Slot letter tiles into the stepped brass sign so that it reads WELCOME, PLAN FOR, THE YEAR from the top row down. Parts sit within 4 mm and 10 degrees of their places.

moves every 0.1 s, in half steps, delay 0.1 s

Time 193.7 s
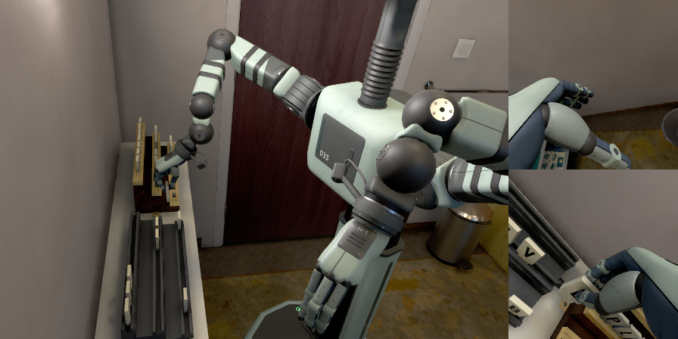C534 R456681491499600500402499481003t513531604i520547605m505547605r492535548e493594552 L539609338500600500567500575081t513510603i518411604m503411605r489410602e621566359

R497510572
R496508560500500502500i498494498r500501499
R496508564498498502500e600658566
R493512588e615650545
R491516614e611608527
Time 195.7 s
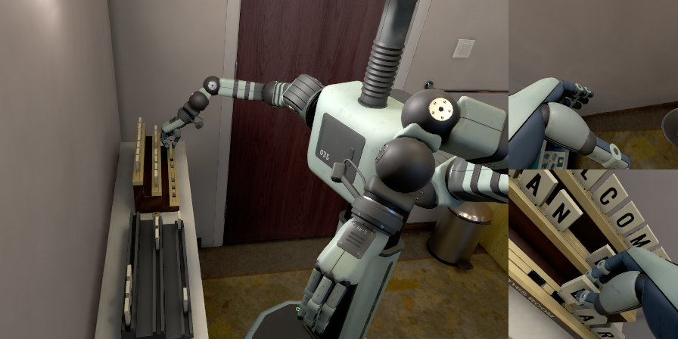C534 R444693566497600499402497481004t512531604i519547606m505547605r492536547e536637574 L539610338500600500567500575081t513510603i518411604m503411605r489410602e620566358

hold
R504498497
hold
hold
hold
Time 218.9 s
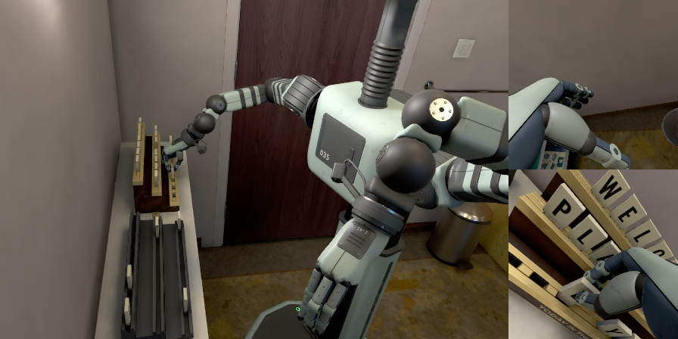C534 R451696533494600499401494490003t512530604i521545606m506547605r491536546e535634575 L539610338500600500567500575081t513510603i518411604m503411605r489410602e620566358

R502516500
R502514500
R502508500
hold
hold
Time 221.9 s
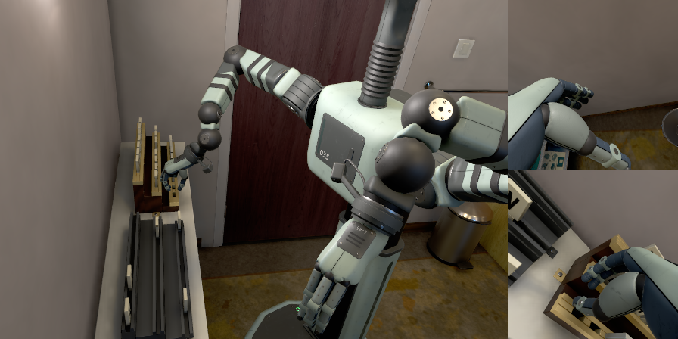C534 R459692497494600499401494488020t512523604i520555606m506555605r492534555e495601556 L539609338500600500567500575081t513510603i518411604m503411605r489410602e620566358

R525500398500496498500
R526502391500496498500
R526502392500496498500
R528500393500496498500
R530498395500496498500
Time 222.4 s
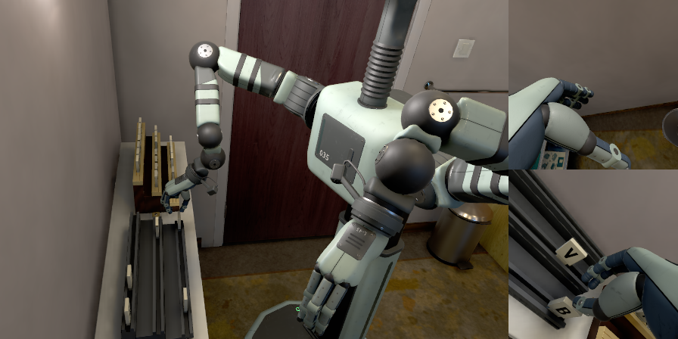C534 R466693469497600500401497483020t512523604i520555606m506555605r492534555e478593513 L539610338500600500567500575081t513510603i518411604m503411605r489410602e620566358

R528500395500498498500
R526502394500498498500e513510389
R526502394500496498500e519514402
R528502397e524516408
R528500397
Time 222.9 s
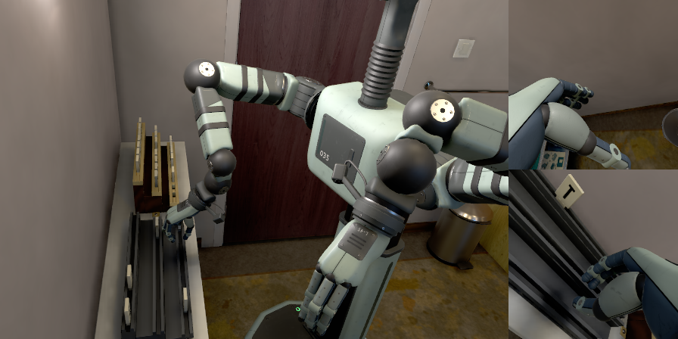C534 R473694441499600500402499481020t512523604i520555606m506555605r492534555e482595483 L539610338500600500567500575081t513510603i518411604m503411605r489410602e621566359

R528502397
R526502396500498500500
R525504400
R524506406
R520510424498500500500
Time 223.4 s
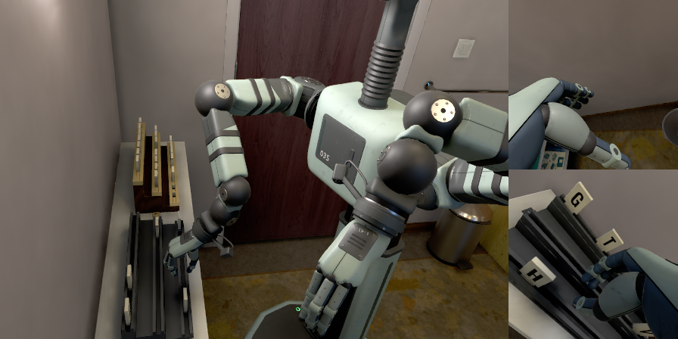C534 R480695414499600501402500480020t512523604i520555606m506555605r492534555e493600462 L539610338500600500567500575081t513510603i518411604m503411605r489410602e621566359

R515512449
R507510475
R503504492
hold
hold
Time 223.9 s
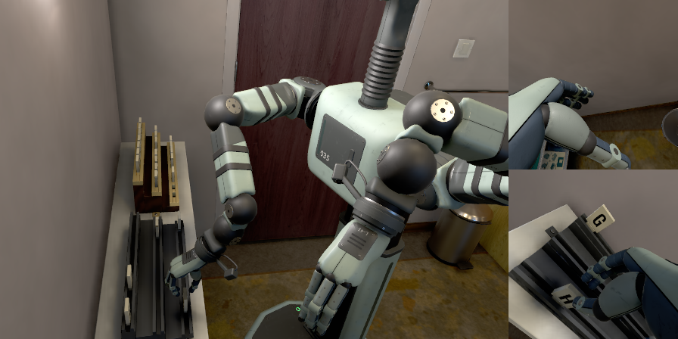C534 R482697406500600500402500480020t512523604i520555606m506555605r492534555e497603456 L539610338500600500567500575081t513510603i518411604m503411605r489410602e620566359

hold
R500498502
R500500502
R501508504
R501516506t500502500i500498500m500499500
R501522506
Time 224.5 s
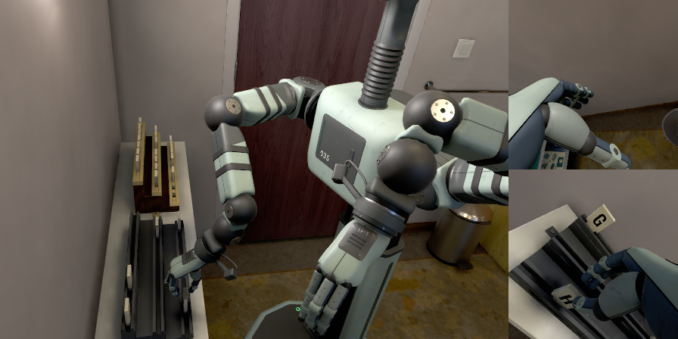C534 R482698406500600500402500480020t512523604i520555606m506555605r492534555e497604456 L539610338500600500567500575081t513510603i518411604m503411605r489410602e620566359

R499524504i500497500m500498500
R502522502t500505500i500494500m500495500
R500514502t500505500i500493500m500494500
R501506504t500505500i500493499m500494500
R501502504t500505500i500493499m500494500
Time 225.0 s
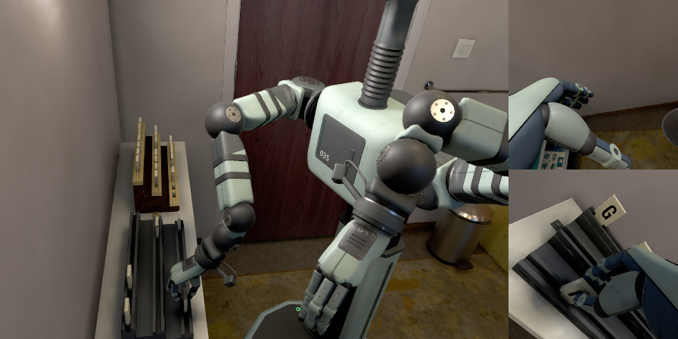C534 R482703406500600500402500480008t513528605i520548606m506549606r492534555e497608455 L539610338500600500567500575081t513510603i518411604m503411605r489410602e620566359

Rt500500499i500497500m500494500
R500496502t500502499i500498499m499499499
R502482502t501508497i499497498m499498498e493498505
R499466506t501513496i499496498m499497497r500500498e490482513
R495452524t501514496i498495498m500495498
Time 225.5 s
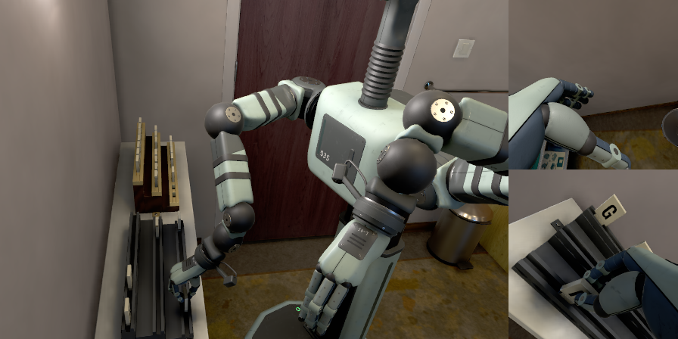C534 R482701406500600500402500480004t513529604i520545605m505546605r492534555e496606457 L539610338500600500567500575081t513510603i518411604m503411605r489410602e620566358

R490444545i498494498m500495498r500500497
R484452573t501511497
R477466596m499494497r500500498
R474478609
R473484611r500500498
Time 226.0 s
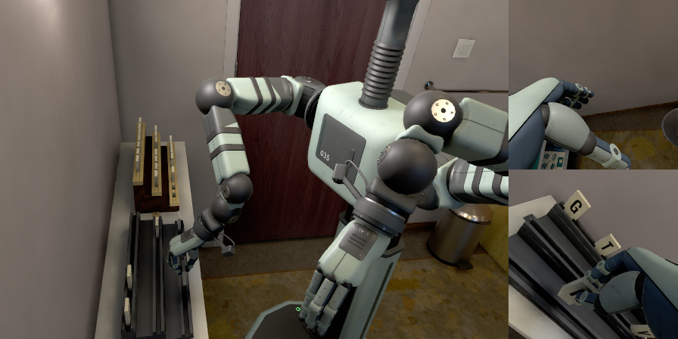C534 R478690423499600500402499480003t512530604i520546606m505547605r492534551e487594472 L539610338500600500567500575081t513510603i518411604m503411605r489410602e620566359

R474488609e462482592
R476488610500502500500r500500498e467486599
R475488612e474488606
R475490612500502502500e481488611
R473490611500502502500r500501499e488494623
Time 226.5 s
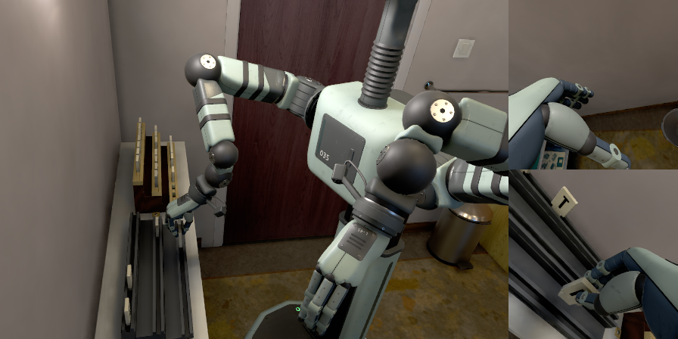C534 R471687452499600499402499481003t512530604i520546606m505546605r492534549e480590499 L539610338500600500567500575081t513510603i518411604m503411605r489410602e621566358

R474488609500504502500e498500639
R474488609e514506653
R476490610500502500500r500501499
R476490610498502500500
R476490608498502502500
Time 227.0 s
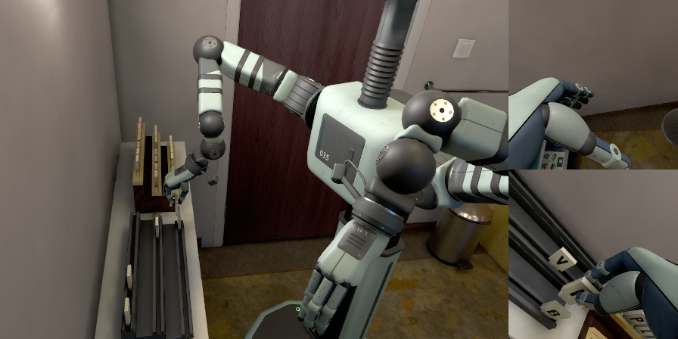C534 R463684480497600499401497483003t512530604i520546606m505546605r492535548e486593540 L539610338500600500567500575081t513510603i518411604m503411605r489410602e621566358

R479492598500502502500
R483492584
R482496574500500500500
R481502580e612634569
R480508592e609612545
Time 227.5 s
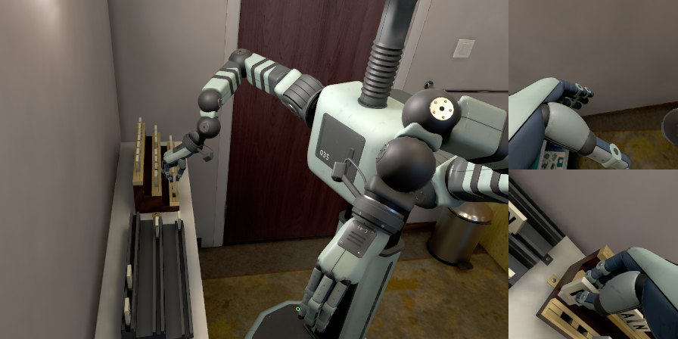C534 R457682504496600498401496485003t512530604i520546606m505546605r492536547e513621570 L539610338500600500567500575081t513510603i518411604m503411605r489410602e620566358

R482526594
R484542577
R490546547
R497540522
R501524506
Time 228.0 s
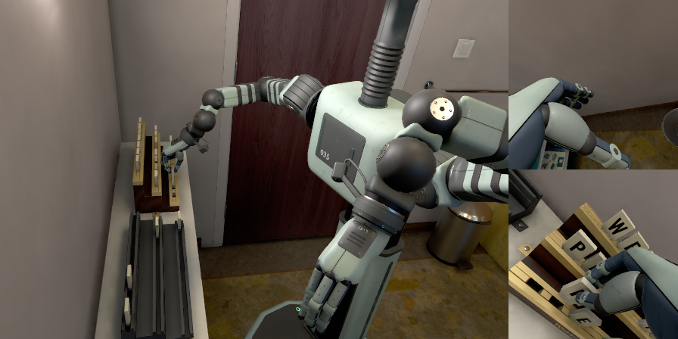C534 R453691522497600499401496485003t512530604i520546606m505546605r492536547e530634574 L539609338500600500567500575081t513510603i518411604m503411605r489410602e620566358

hold
hold
hold
R502502498498498498500
R503506496498494498500
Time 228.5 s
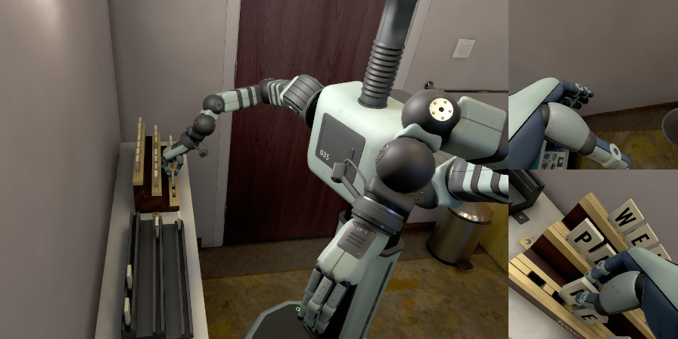C534 R453693523496600499401496485003t512530604i520546606m505546605r492536547e530635574 L539609338500600500567500575081t513510603i518411604m503411605r489410602e620566358

R503510496
R504512499
R502516500
R502518500e501510496
R502516500e501510496
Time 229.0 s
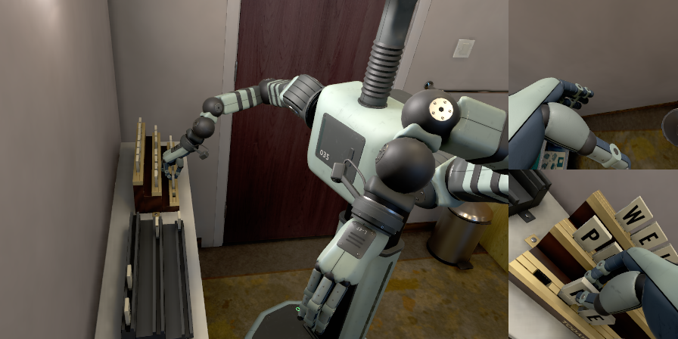C534 R453697522498600498402497482003t512530604i520546606m505546605r492536547e530636574 L539610338500600500567500575081t513510603i518411604m503411605r489410602e620566358

R502512500e501508496
hold
R502502500
hold
hold
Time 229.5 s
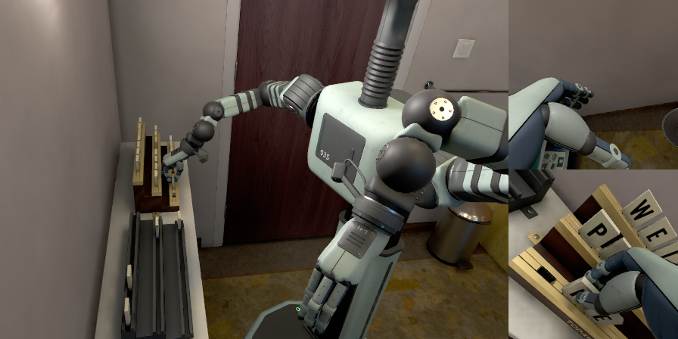C534 R453699522497600498402497482003t512530604i520546606m505546605r492536547e531637573 L539609338500600500567500575081t513510603i518411604m503411605r489410602e620566358

Rt500509497i499495498m500497498
Rt500503499i500498499m500499499
Rt500499500i500501500m500501500
hold
Rt500499500i500501500m500501500
Ri500501500m500501500
Rt500497500i500503500m500503500
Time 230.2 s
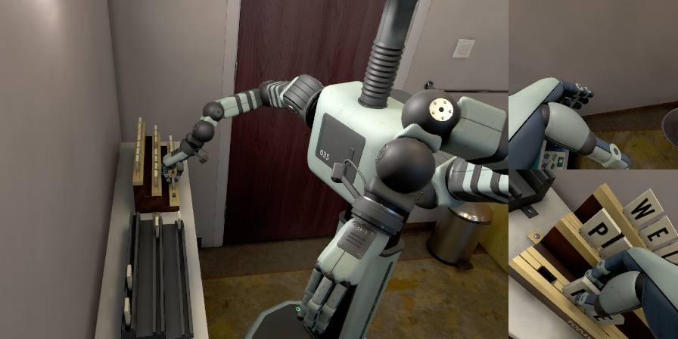C534 R453699522497600498402497482007t512528605i520547606m505548605r492536547e531637573 L539610338500600500567500575081t513510603i518411604m503411605r489410602e620566358

Rt501496500i500506500m500505500r500499502
Rt501497500r500499504
Rt501500500r500498505
R502496500t500501500r500499505
R502482500r500500504
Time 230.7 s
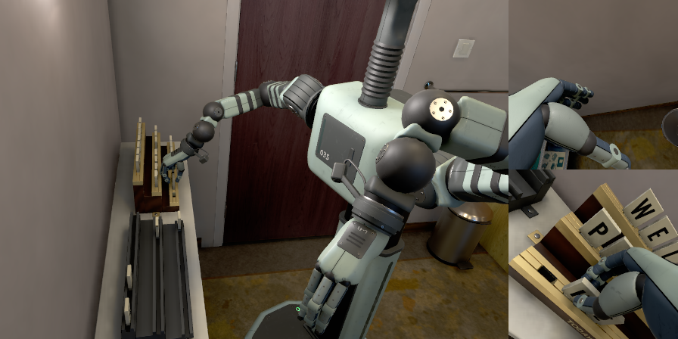C534 R453699522497600498402497482015t513525605i520553606m505552605r492534553e531637573 L539609338500600500567500575081t513510603i518411604m503411605r489410602e620566358

R502468498r500500503
R504460486
R508460467t500499500i500501500m500502500
R515468435500500498500t500498500i500502500m500503500
R520478412e412444478
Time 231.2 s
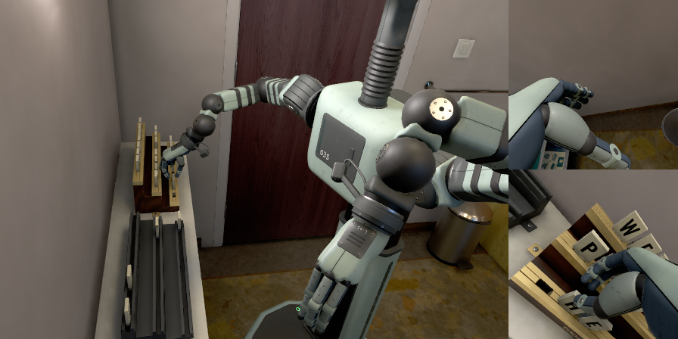C534 R455691515498600498402497482017t512525605i520554606m505554605r492534555e524631573 L539609338500600500567500575081t513510603i518411604m503411605r489410602e620566358

R515486419e405422471
R508492441t500499500e404384461
R506494454e405358441
R506494454500500500500e411376422
R502492436e411406394
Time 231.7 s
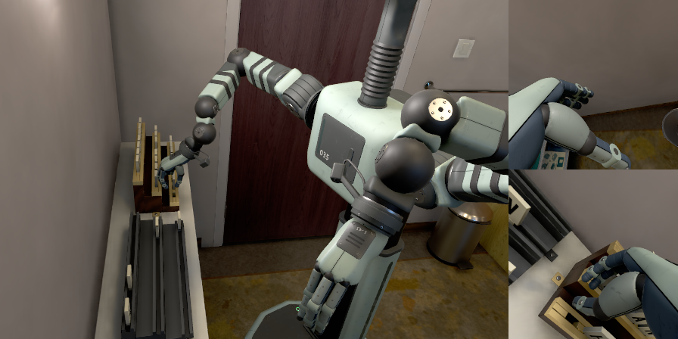C534 R456689498498600498402498482020t512523605i520555606m505556605r492534555e499603560 L539609338500600500567500575081t513510603i518411604m503411605r489410602e620566358

R500492411500500500500e412426368
R496490395
R493490386502498500500
R491490386
R490488390
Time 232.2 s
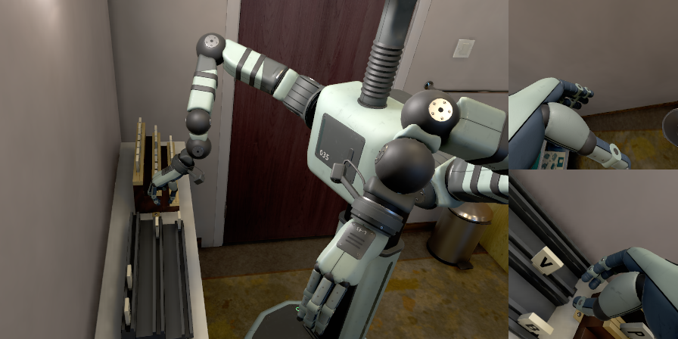C534 R455687471499600499402499481020t512523605i520555606m505556605r492534555e481589523 L539610338500600500567500575081t513510603i518411604m503411605r489410602e620566358

R488488392500500500500
R488490392500498498500
R488490392
R486490391e509514404
R486490391e512520407
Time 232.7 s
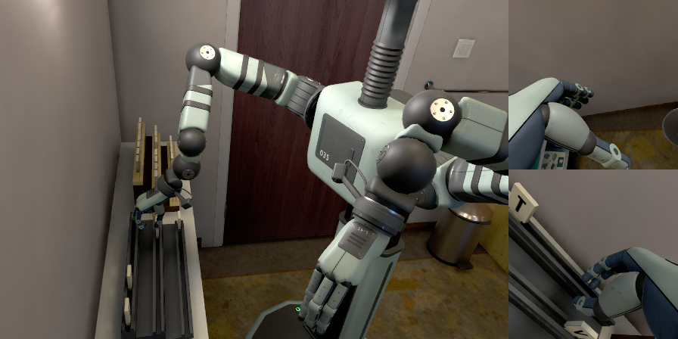C534 R451685442500600500402500480020t512523605i520555606m505556605r492534555e480589495 L539610338500600500567500575081t513510603i518411604m503411605r489410602e621566358

R486492391e518524408
R487492395
R488496404
R490500422
R493508447
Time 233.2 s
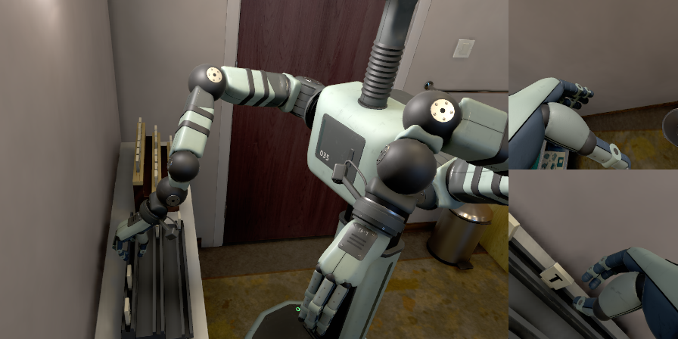C534 R448684415500600500402500480020t512523605i520555606m505556605r492534555e486595473 L539610338500600500567500575081t513510603i518411604m503411605r489410602e621566358

R495508473500500502500
R499504494
R500498502
hold
hold
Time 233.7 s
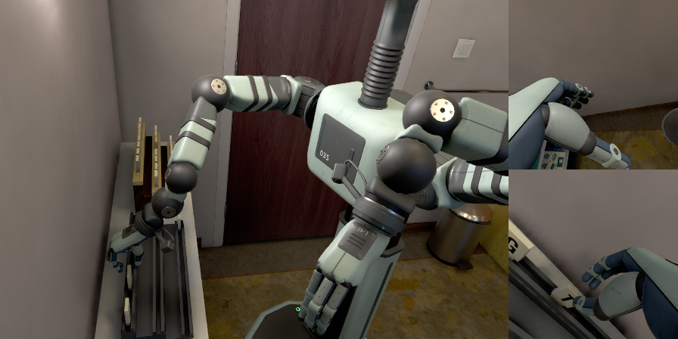C534 R447686411500600500402500480020t512523605i520555606m505556605r492534555e488597469 L539610338500600500567500575081t513510603i518411604m503411605r489410602e621566358

hold
hold
R499498506
R499498508
hold
hold
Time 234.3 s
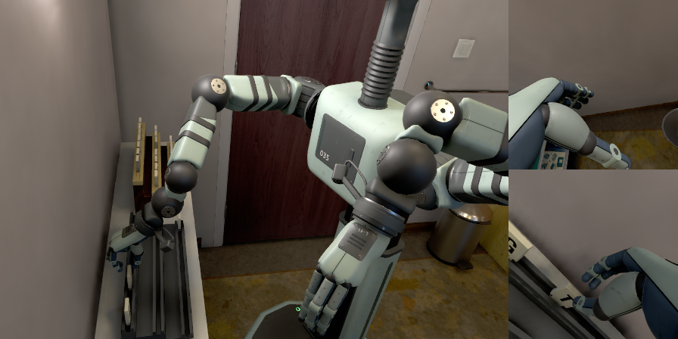C534 R447685412500600500402500480020t512523605i520555606m505556605r492534555e488597470 L539610338500600500567500575081t513510603i518411604m503411605r489410602e621566358

hold
R502510502
R502522502t500502500i500498500m500499500
R502528502t501504499i500497499
R502526502t501508498i500495499m500497499r500500498
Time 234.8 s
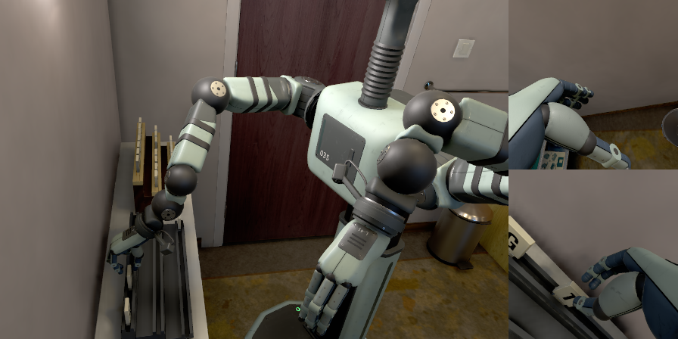C534 R447689412500600500402500480017t513525604i520554605m505555605r492534555e488600469 L539610338500600500567500575081t513510603i518411604m503411605r489410602e621566358

R502520502t500503500i500497500m500498500r499500500
R501514504t500502500i500496500m500496500r500500501
Rt499501501i500496501m500496501r500500501
R502502502t500503500i500495500m500496500
Ri500494500m500495500
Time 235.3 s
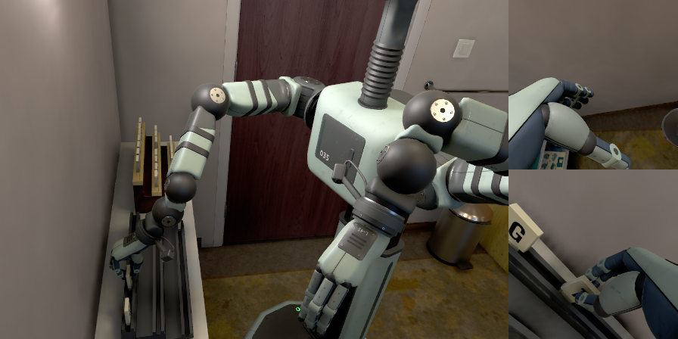C534 R447693412500600500402500480007t513529604i520548606m505550605r492534556e488602468 L539610338500600500567500575081t513510603i518411604m503411605r489410602e621566358

R502496502t500499500i500497500m500495500
R502482502i500499499m500495500
R501466506t500504499i499496499m500500499
R502448516t501510497i499495498m500500498r500500498
R504438535t501514496i498494498m500498498
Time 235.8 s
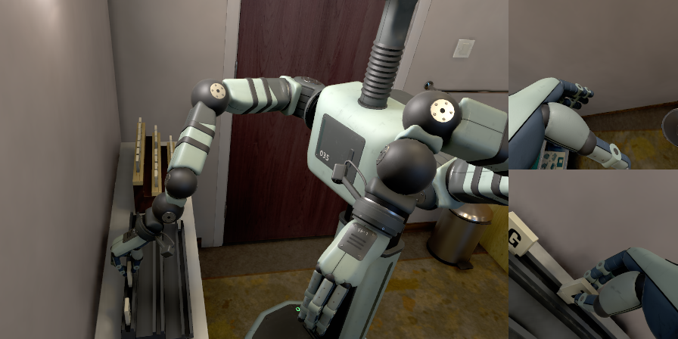C534 R448687413500600500402500480005t512529604i520545606m505547605r492534555e487597470 L539610338500600500567500575081t513510603i518411604m503411605r489410602e621566358

R506444563i498494498m500495498r500500497
R506460592e473458581
R506480606i499493497r500500498
R508494610r500500498
R510500610500502500500t502511496r500500498
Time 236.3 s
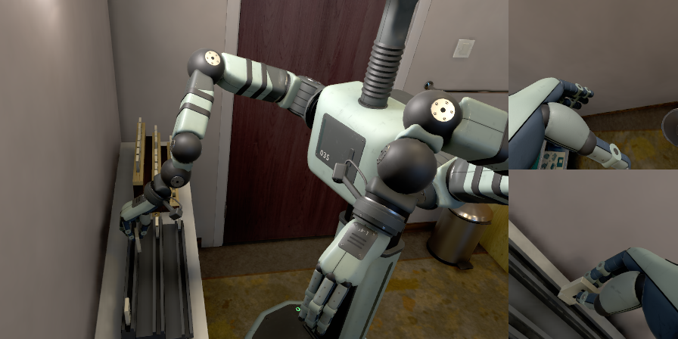C534 R449678435499600500402499480003t512530604i520545606m505548605r492534551e482586491 L539610338500600500567500575081t513510603i518411604m503411605r489410602e621566358

R510502608
R510504608500502500500i498494498r500500498
R510504610500502502500e499502603
R510504610498504502500e504510607
R510504610r500501498e513512613
